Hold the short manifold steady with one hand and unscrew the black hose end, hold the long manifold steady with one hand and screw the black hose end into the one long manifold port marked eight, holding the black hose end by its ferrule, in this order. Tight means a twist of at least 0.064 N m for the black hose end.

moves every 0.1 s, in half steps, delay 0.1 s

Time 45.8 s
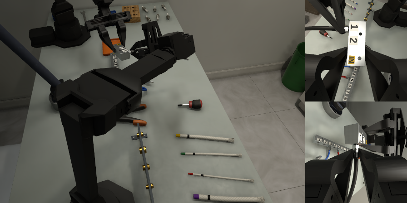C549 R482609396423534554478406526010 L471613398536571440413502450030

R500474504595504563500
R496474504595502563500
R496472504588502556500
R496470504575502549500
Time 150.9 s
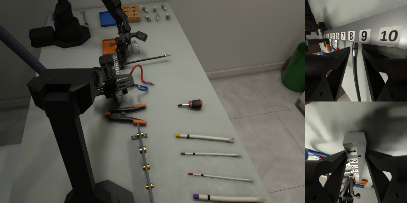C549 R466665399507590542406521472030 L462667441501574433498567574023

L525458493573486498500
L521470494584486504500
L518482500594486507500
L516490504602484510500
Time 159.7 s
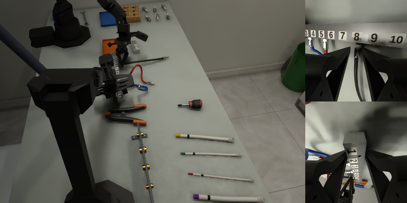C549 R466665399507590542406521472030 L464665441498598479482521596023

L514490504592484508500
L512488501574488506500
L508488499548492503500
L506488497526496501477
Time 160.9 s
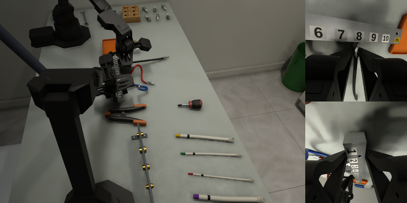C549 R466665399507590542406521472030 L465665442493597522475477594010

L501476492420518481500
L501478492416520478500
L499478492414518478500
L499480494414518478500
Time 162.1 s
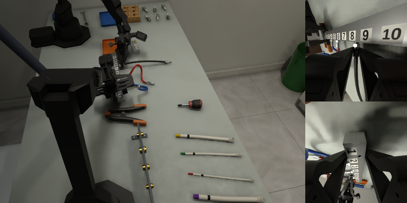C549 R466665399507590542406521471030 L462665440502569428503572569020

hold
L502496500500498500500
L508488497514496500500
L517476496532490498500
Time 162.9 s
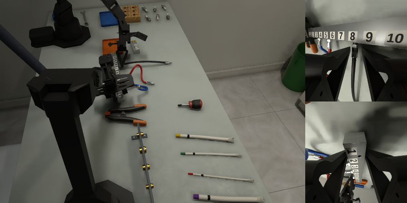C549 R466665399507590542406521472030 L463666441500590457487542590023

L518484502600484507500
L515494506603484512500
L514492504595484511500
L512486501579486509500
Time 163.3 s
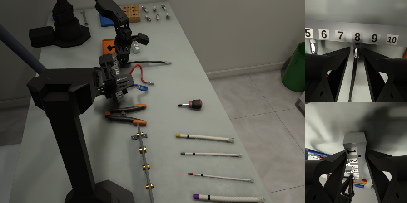C549 R466665399507590542406521472030 L465665442493599515475484595023

L508486499556490504500
hold
hold
L507490495504500498500
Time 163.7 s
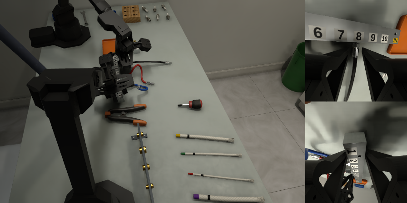C549 R466665399507590542406521472030 L465664442490594533472466590023

hold
hold
hold
L503490492498500498477
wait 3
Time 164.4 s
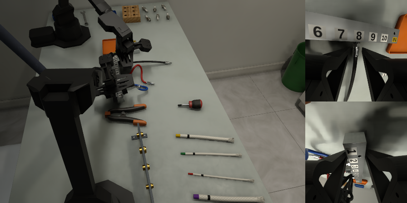C549 R466665399507590542406521472030 L465664442490594534472465589023

hold
hold
hold
hold
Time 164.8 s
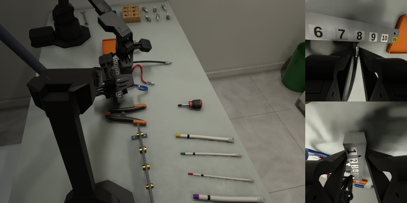C549 R466665399507590542406521472030 L465664442490594534472465589010

L505484494491502495500
L504476496475506491500
L504472496453510487500
L505474494434516482500
L503476494422518481500
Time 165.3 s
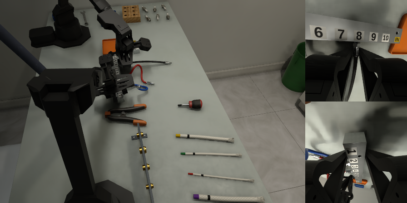C549 R466665399507590542406521472030 L465665442493597522475477594010

L501478492416520478500
L501480494414520478500
L499480494414518478500
L497486494415516482500
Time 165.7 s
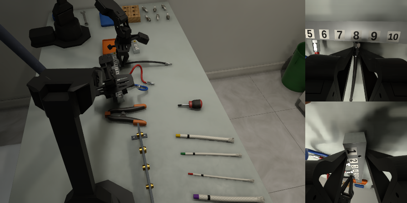C549 R466665399507590542406521472030 L464665441500598479487521597010

L493496495417516487500
L491500495425514489500
L493498495437510491500
L496496498454504495500
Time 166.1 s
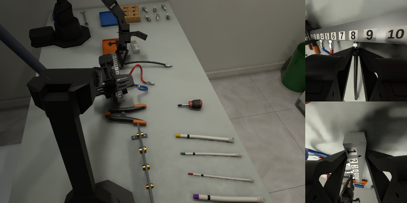C549 R466665399507590542406521471030 L463665440502580439500561580010

L500496498472500497500
L502496500486498500513
hold
hold
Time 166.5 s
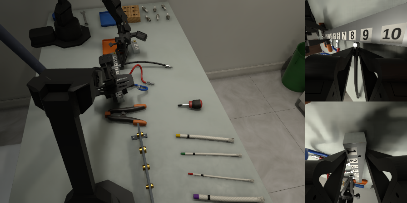C549 R466665399507590542406521472030 L462665440502569428502572569019

hold
L506490499506498499500
L516478498523494497500
L523470495545488497500
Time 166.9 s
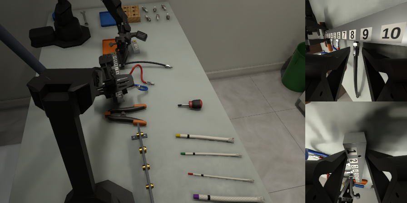C549 R466665399507590542406521472030 L462666440501571429500571571023

L525458491563486497500
L523460491575486498500
L519472494586486504500
L518484500596486507500
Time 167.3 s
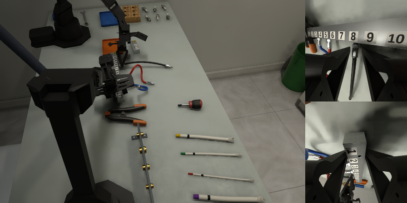C549 R466665399507590542406521472030 L463666440500591458487541590023

L516492504604484510500
L513494508601484512500
L512488503588486508500
L510486501566488505500
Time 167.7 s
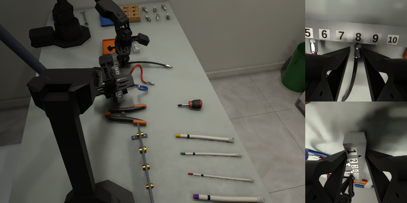C549 R466665399507590542406521472030 L465665441494599511475488596023

L506488499540492503500
L506488497520496500477
L505490494506500499500
L505490494
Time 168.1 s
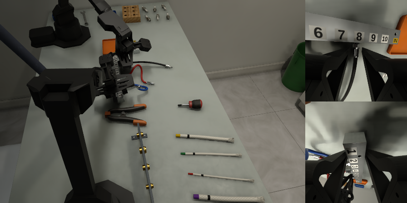C549 R466665399507590542406521472030 L465664442490594533472465589014

hold
L505488494494502497500
L504478496479504492500
L504472496459510487500
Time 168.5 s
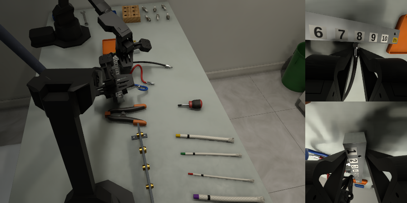C549 R466665399507590542406521472030 L465664442491594532473467590010

L505474494440514483500
L503476494426518481500
L503478494418520481500
L501478494416520480500
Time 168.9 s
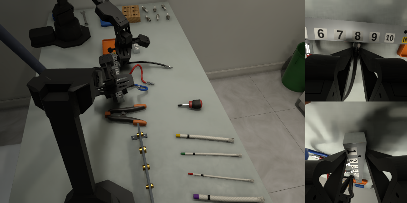C549 R466665399507590542406521472030 L465665441498600499481501598010

L501480494414518480500
L499484494416516480500
L493492495417516485500
L490498497423514489500
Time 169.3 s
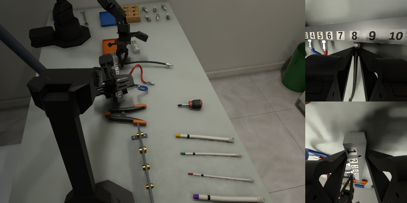C549 R466665399507590542406521472030 L463665440502587450496550587010

L492498497433510490500
L496498500446506494500
L498496500466502496500
L502496502482498498513
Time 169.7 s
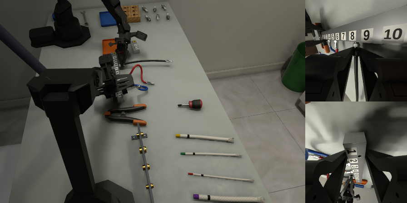C549 R466665399507590542406521472030 L462665440501571430502570571010

L504496502492498499500
hold
hold
L504494500504498500500
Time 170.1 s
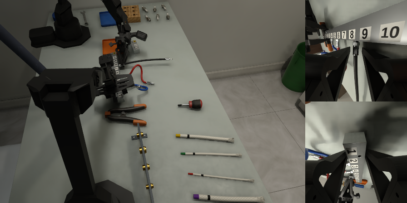C549 R466665399507590542406521472030 L462665440502569428502572569023

L512482497518494498500
L521472494539490496500
L525460491557488496500
L523458491571486498500
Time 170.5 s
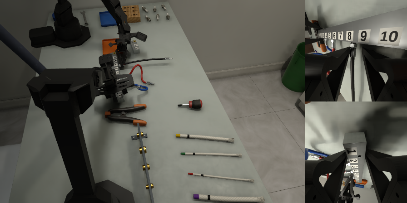C549 R466665399507590542406521472030 L463666441501584446491554584023

L521470494582486503500
L518482498594486507500
L518488502602484510500
L513494506603482512500
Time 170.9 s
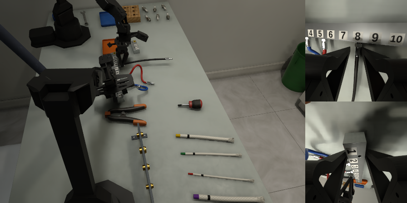C549 R466665399507590542406521472030 L464665441496600493478506597023

L513490506592484508500
L510488503574488506500
L508488499548492503500
hold
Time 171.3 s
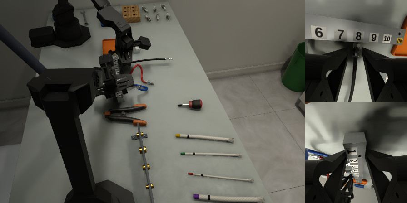C549 R466665399507590542406521472030 L465665442491595531472468590023

L505490494
hold
hold
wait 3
L505490494500500498477
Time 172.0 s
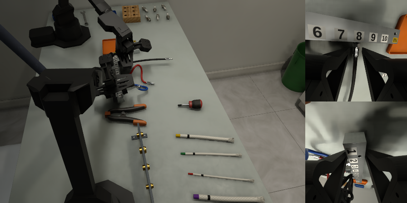C549 R466665399507590542406521472030 L465665442490594533472465590023

hold
hold
hold
hold
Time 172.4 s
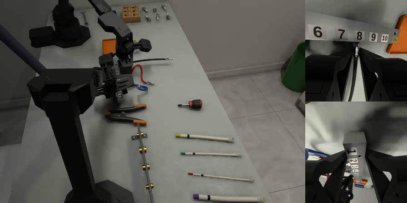C549 R466665399507590542406521472030 L465665442490594534472465589010

hold
L504486496489502495500
L504476496473506491500
L504472496453510487500
L504474496434516482500
L503476494422518481500
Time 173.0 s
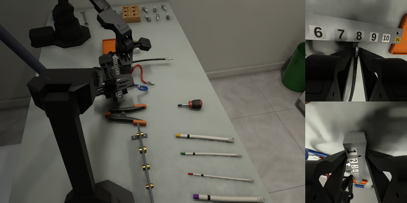C549 R466665399507590542406521472030 L465665442493597521475478594010

L501476494416520478500
L499478494416518478500
L499478494416518478500
L494484495417516483500
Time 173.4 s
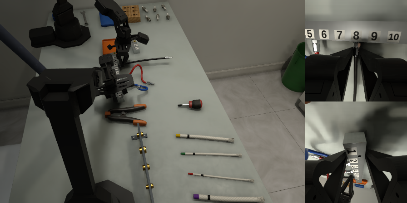C549 R466665399507590542406521472030 L464665441501598478487522597010

L490496497419516487500
L488500497425514489500
L492498497436510493500
L496498500452506495500
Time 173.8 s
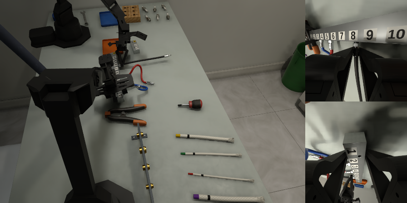C549 R466665399507590542407521471030 L462666440502580440500560580010

hold
L502496502486498500513
hold
hold
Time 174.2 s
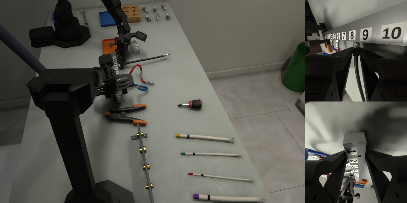C549 R466665399507590542407521471030 L462665440502569428502572569023

hold
L506492499508496499500
L516480498525492497500
L521470494545488497500
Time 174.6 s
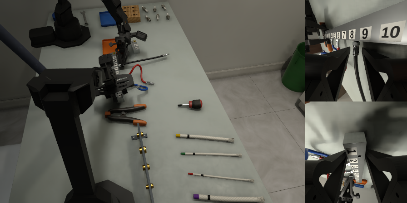C549 R466665399507590542406521471030 L462666440501571430499570571023

L523458491561488497500
L521460492574488500500
L519472496586486504500
L518482500596486507500
